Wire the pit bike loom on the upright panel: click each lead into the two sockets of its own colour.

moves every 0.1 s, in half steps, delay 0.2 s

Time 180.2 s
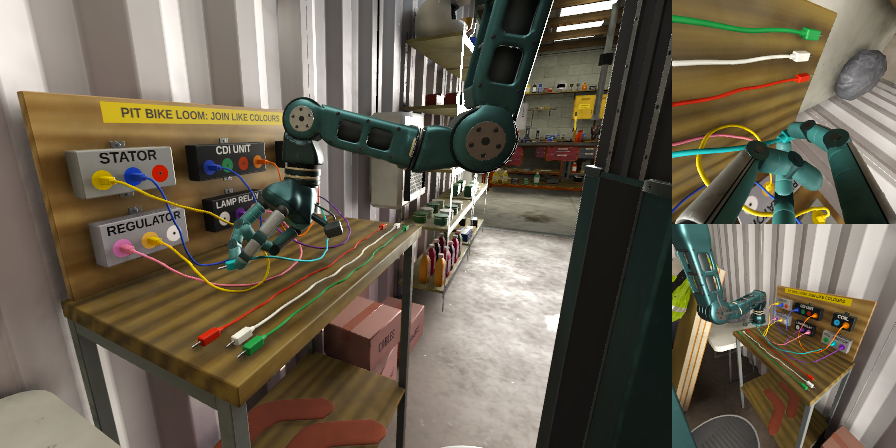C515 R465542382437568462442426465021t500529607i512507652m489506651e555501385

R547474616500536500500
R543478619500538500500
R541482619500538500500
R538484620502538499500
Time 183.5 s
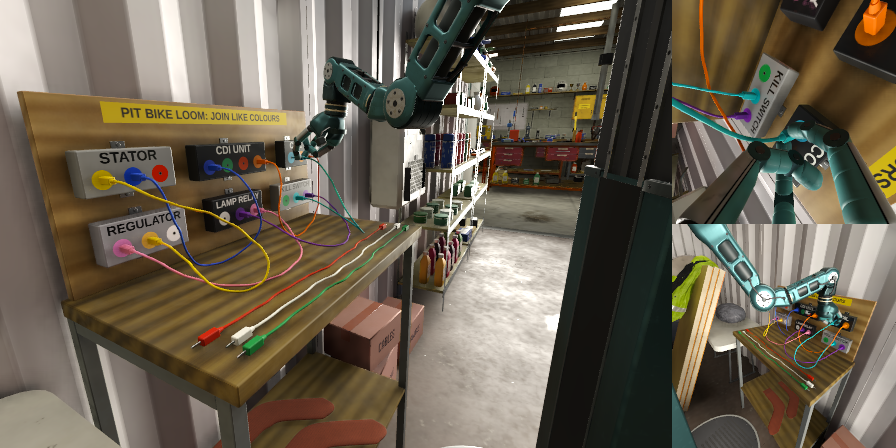C515 R475514496438567542445426537021t500529607i512507652m489506651e535484426

R478500511
R474502512
R472504512
R471504515
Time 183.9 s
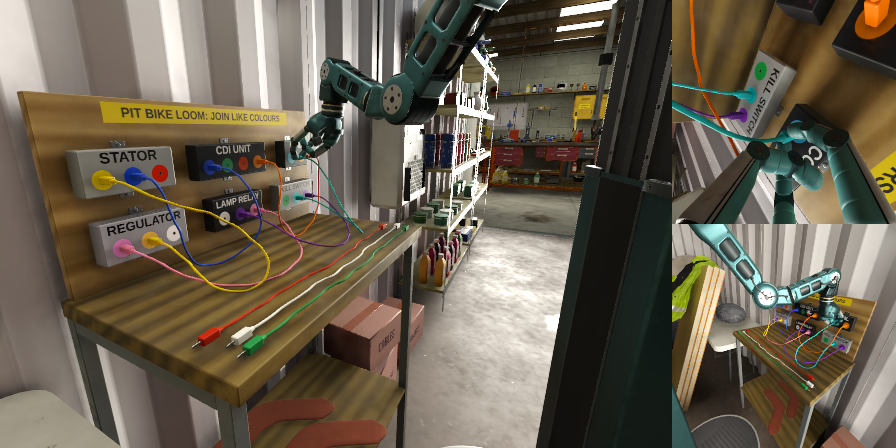C515 R473514497439567541445426538020t500529607i512507651m489506651e533482428

R473504514
R481504512
R490502507t500500499
R497502503t500500498
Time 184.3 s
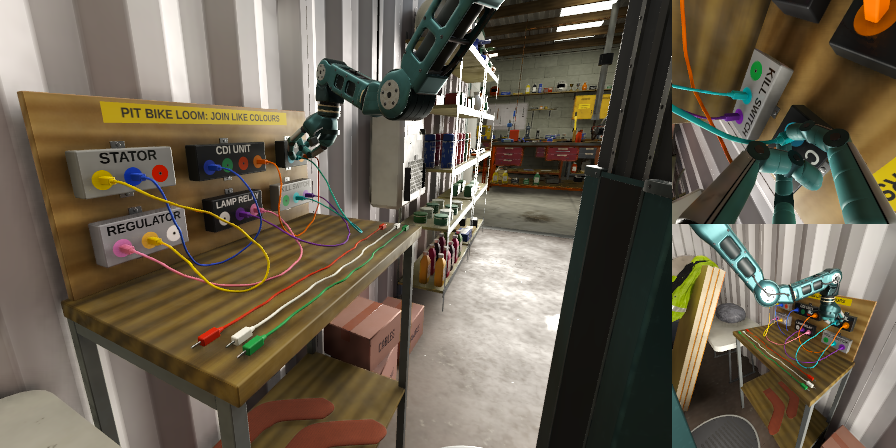C515 R471514498438567541445426538020t500529607i510506650m488507651e532481429

R497502503
hold
hold
Rt500500501i502501498m496502500
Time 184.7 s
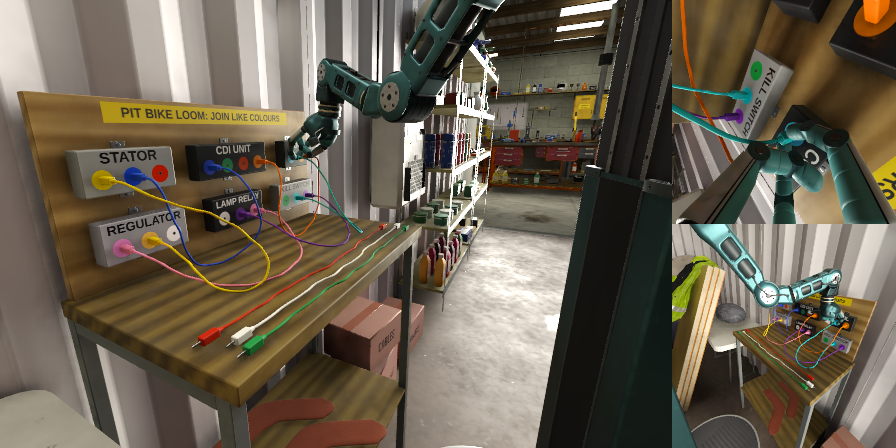C515 R471514498438567542445426537020t500529605i511506650m488507652e532482428

Rt500500502i509505499m493504500
Rm491505499
R498500501i509505498m492504499
Ri503502502m500500501
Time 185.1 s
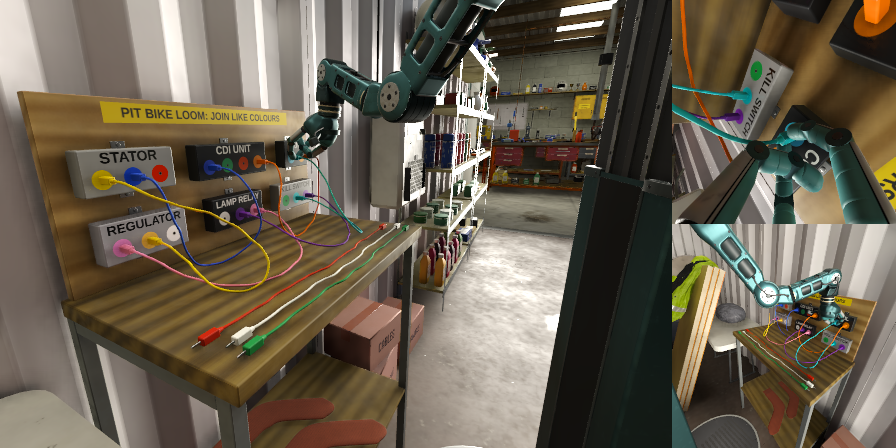C515 R470514498438567542445425537026t500529606i515508649m484509652e532481429

Rt500500498i498499503m504498501
R502500499i495497503
Ri496498502m504498500
hold
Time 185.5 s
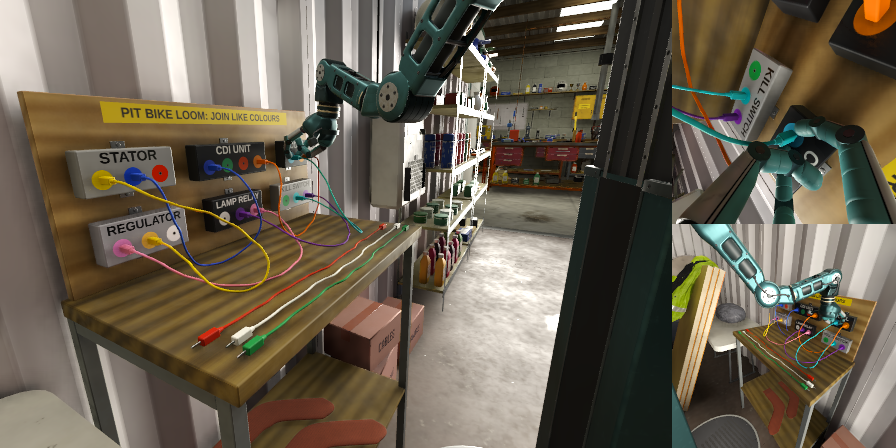C515 R470514498438567542445425537031t500529606i519511651m482510652e532481428

Rt500500501
hold
Rt500500502
R503496497t500500501
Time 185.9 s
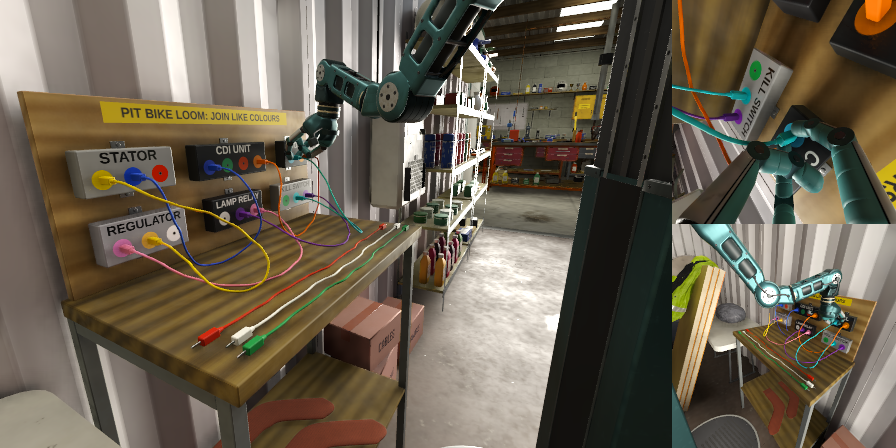C515 R470514498438567541445426537027t500529606i516509652m485509652e532481428

R516486491
R532478482502500501500
R553480461511496507500
R567492438517490509500
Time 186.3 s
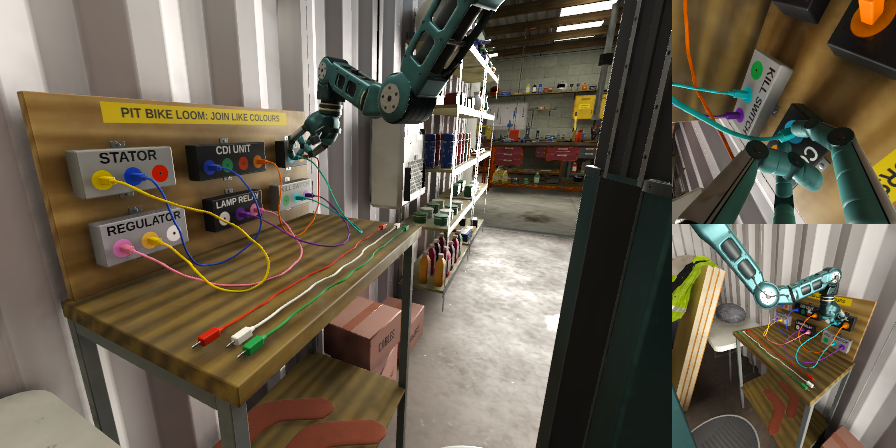C515 R474512496438566542445425537027t500529606i516509652m485509652e534483427

R564516412515482508500
R548538394507472502500
R526554384499466496500
R512558384496462493500
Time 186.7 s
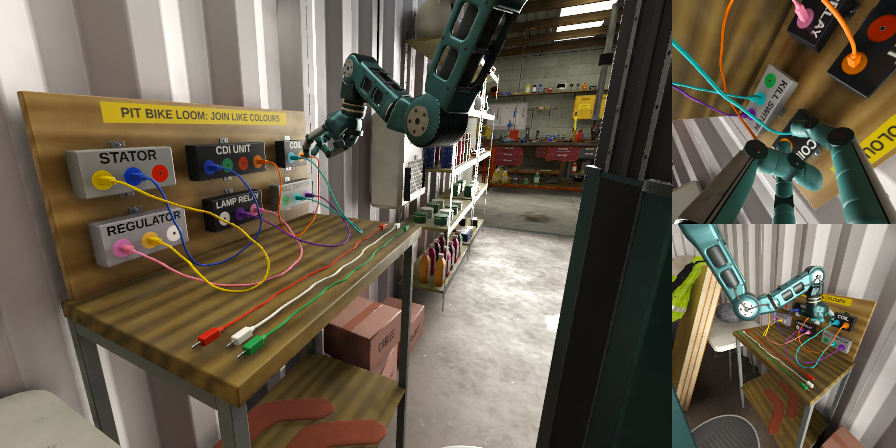C515 R485514479430559540445420523027t500529607i516509652m485509652e546495410

R500558385493456492500
R495554385491454492500
R492552379491452492500
R490548380492452494500
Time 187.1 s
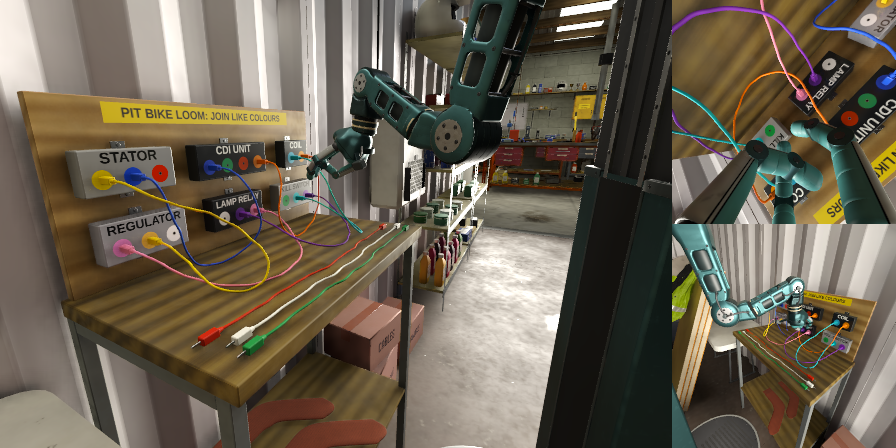C515 R486526454425565515436424508027t500529606i516509652m485509652e553500397

R485544379494450495500
R485542379498450499500
R485542377500450500500
R483540378500450500500
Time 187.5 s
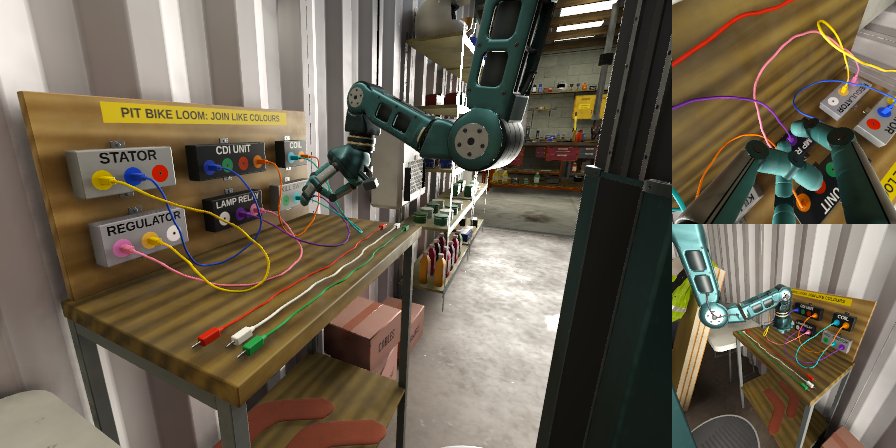C515 R482535428427567486434426488027t500529607i516509652m485509652e558501389

R482538376500450500500
R482538376500450500500
R480538377498450501500
R479536379498450501500
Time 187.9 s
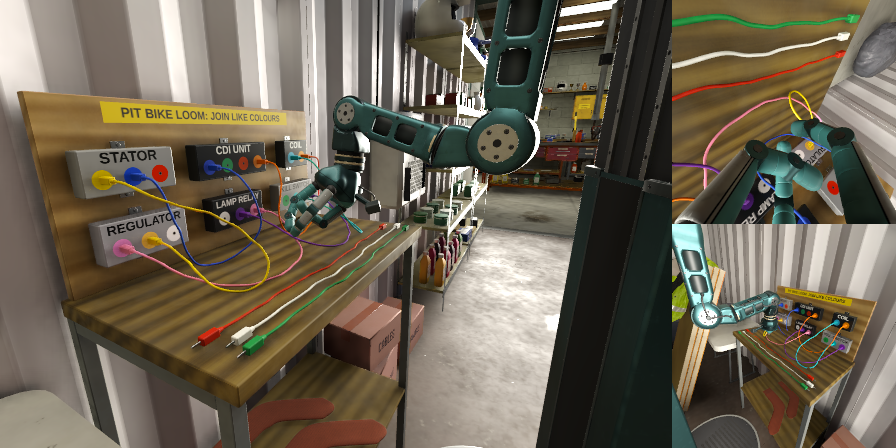C515 R478544402437567462443426465027t500529606i516509652m485509652e561501384

R479532387500454500500
R482530395500458500500
R484526411498464501500
R487522427498472501500
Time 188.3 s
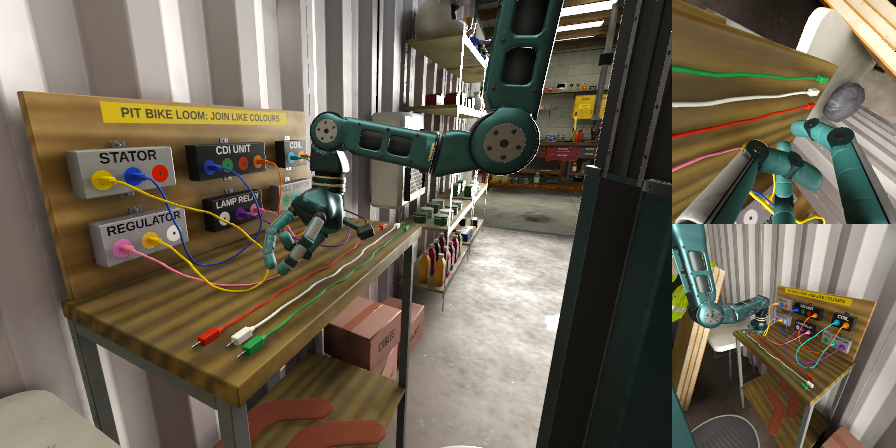C515 R474551377453567443457426448027t500529606i516509652m485509652e558501384

R490516447500480500500
R492510465500486500500
R497504482
R498500494
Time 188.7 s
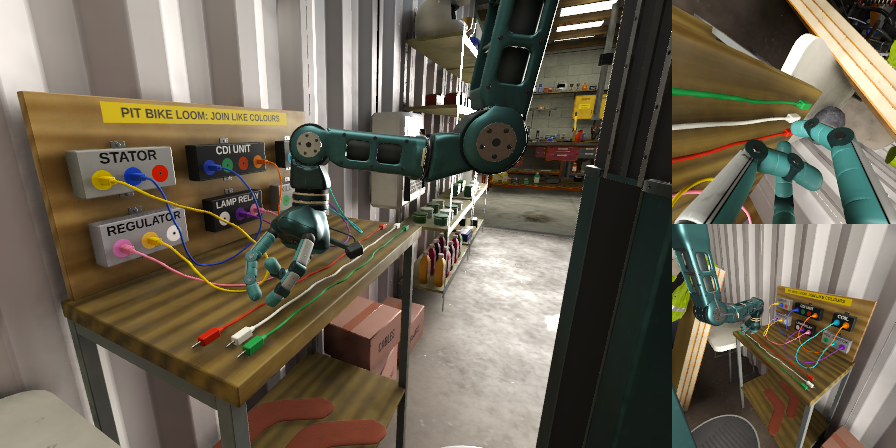C515 R472555365463567436466426442027t500529606i516509652m485509652e553501384

hold
hold
R498506499
R493514496500498500500
R492520494
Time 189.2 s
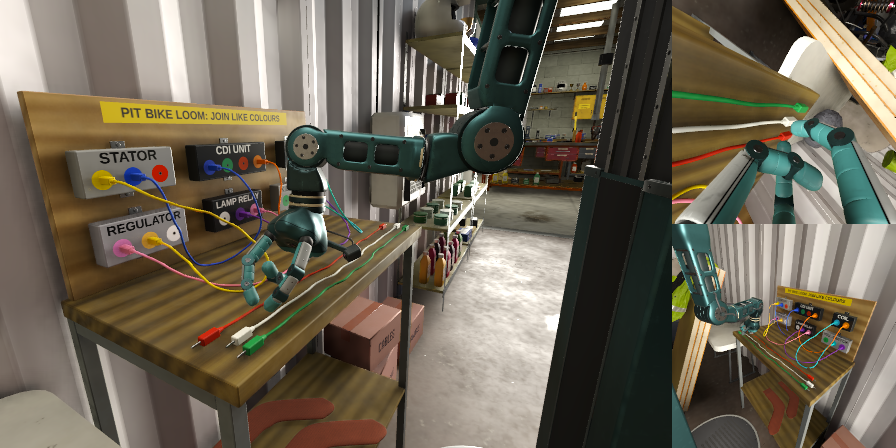C515 R472555364463567436467426442027t500529606i516509652m485509652e553501384

R493520496
R497520497
R498518499
R498514501
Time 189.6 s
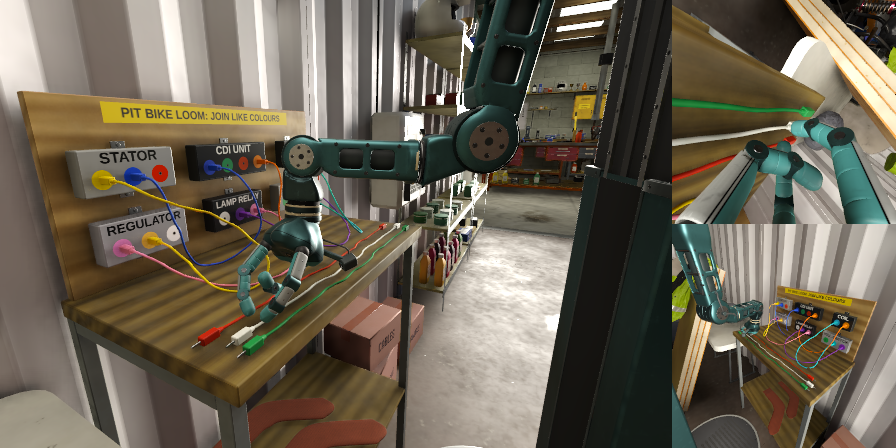C515 R471559363464567435467426442027t500529607i516509652m485509652e551501384

R498508499
R498504494
R496502487
R497500484
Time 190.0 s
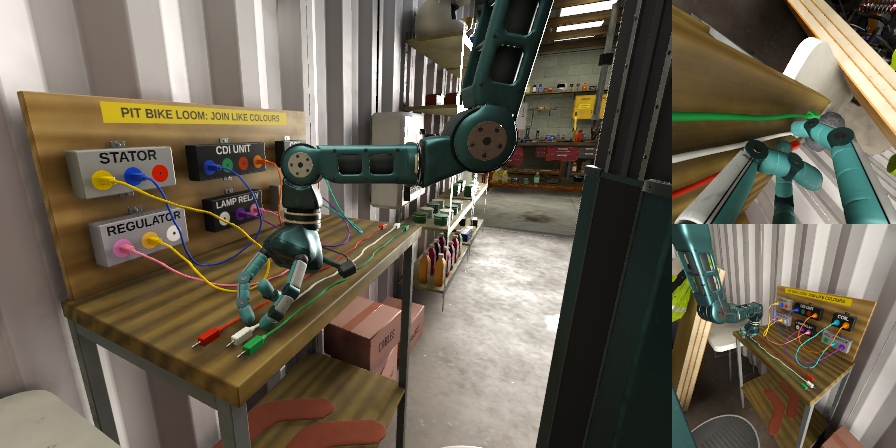C515 R470561362464567435467426442027t500529606i516509652m485509652e550501384

R495500483
R494500485
R490500486
R490500488
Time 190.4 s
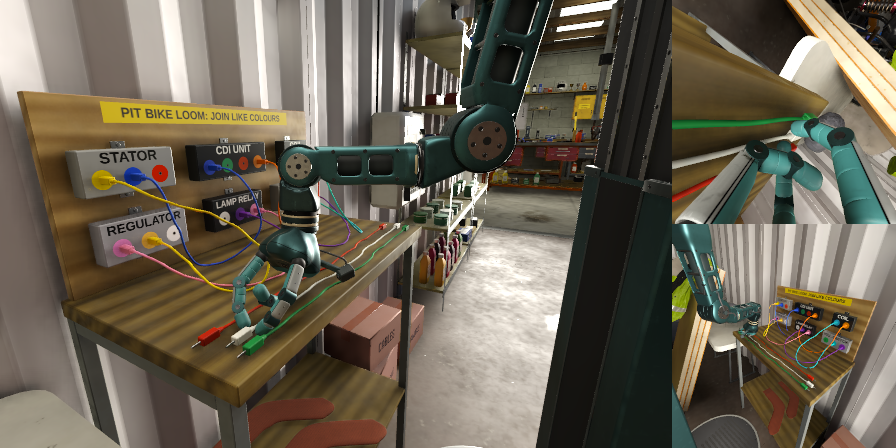C515 R469561359464567435467426441027t500529606i516509652m485509652e549500383

R491500492
hold
hold
hold
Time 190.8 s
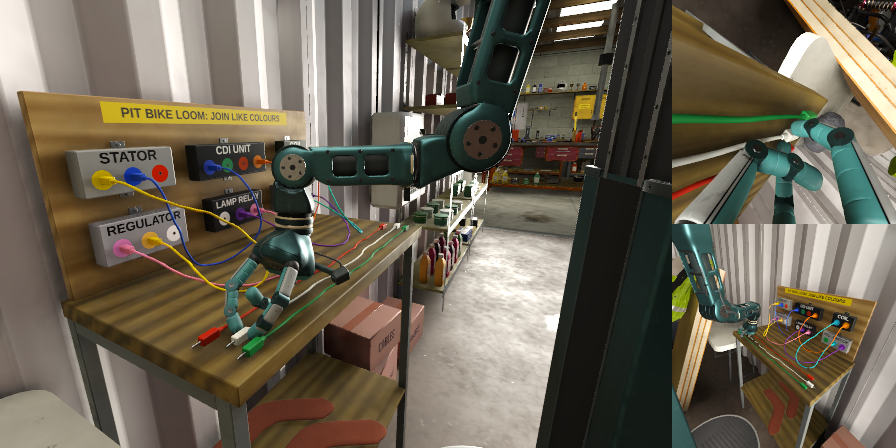C515 R467562357464567435467426441027t500529606i516509652m485509652e548500383

hold
Ri484491493m516491493
hold
Ri485491493m516491492
Ri483490490m517490489
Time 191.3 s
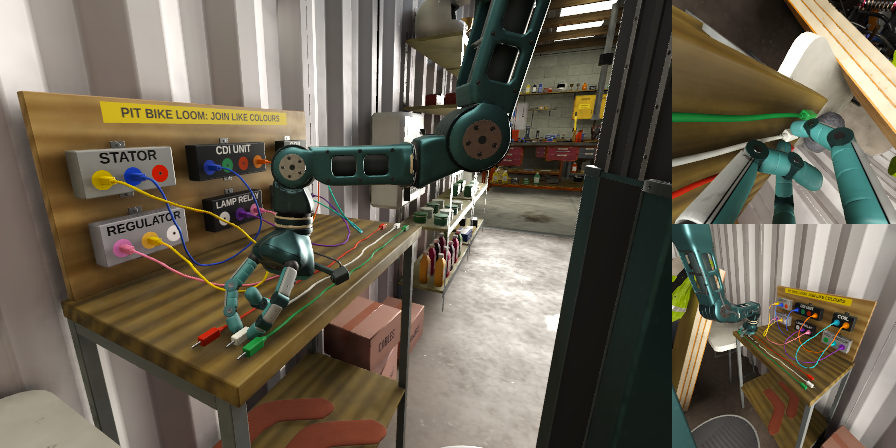C515 R467561357464567435467426442021t500529606i512507651m488507651e548500383

Ri483490489
hold
hold
hold
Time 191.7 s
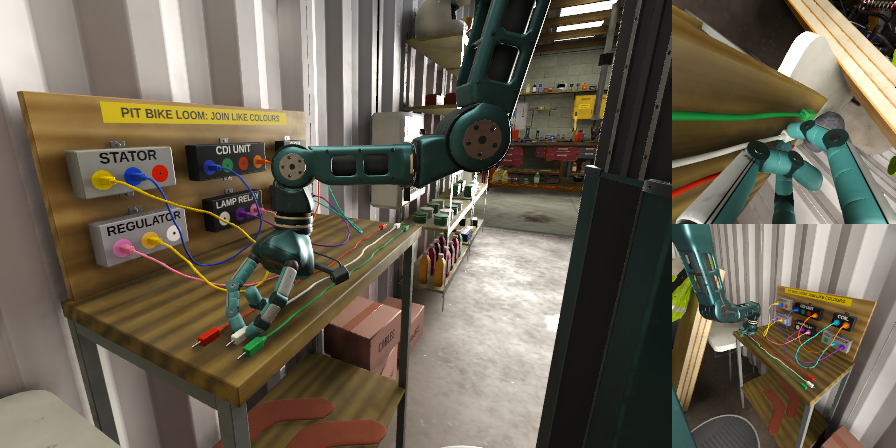C515 R467561357464567435467426442020t500529606i511507651m489507651e548500383

hold
R501480502500502500500
R502456508500504500500
R503432524500514500500
R509420543500526500500
R512418563500540500500
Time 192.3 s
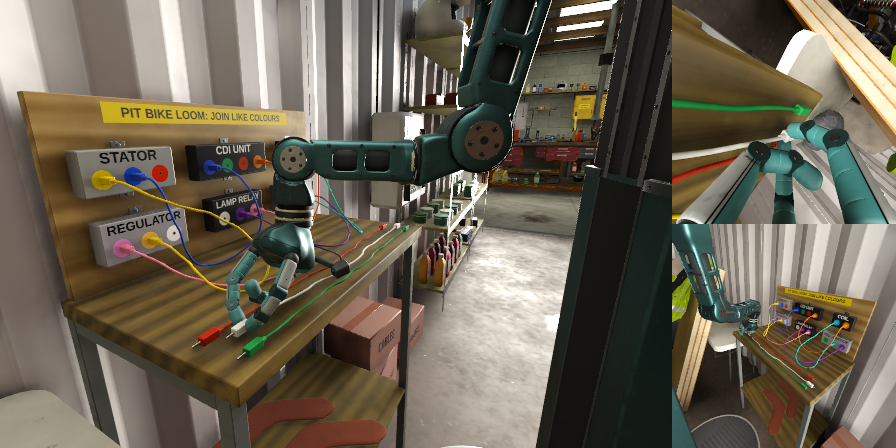C515 R467555358462567436466426442020t500529607i511507651m489507651e550500383

R512424578500550500500
R508434583500554500500
R503444580500554500500
R494456579498554501500
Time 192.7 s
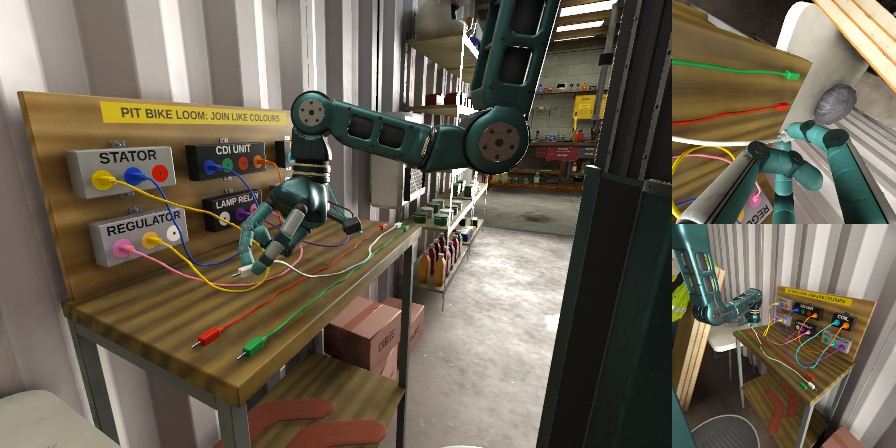C515 R470539373445567450450426455020t500529606i511507651m489507651e557501384

R485466575498554501500
R472474573501556502500
R460482570501556502500
R447496560500554500500
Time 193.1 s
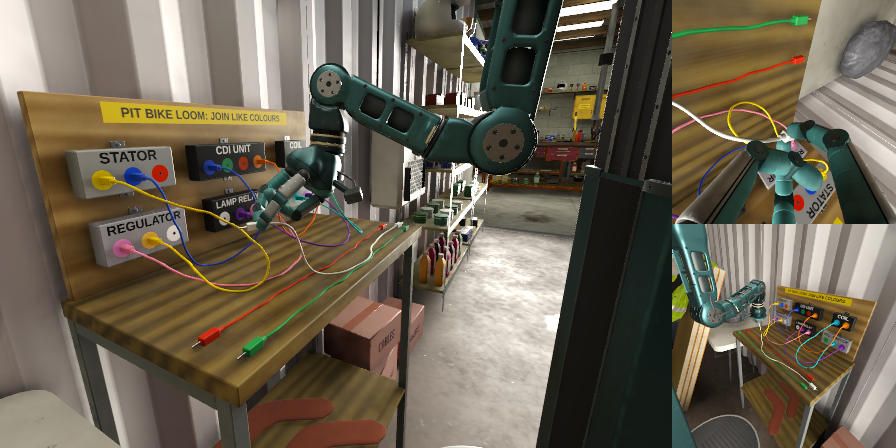C515 R468530390430567475437426478020t500529607i511507651m489506651e557501385

R433506549499554498500
R415516538499554498500
R403524531500554500500
R399530524500550500500
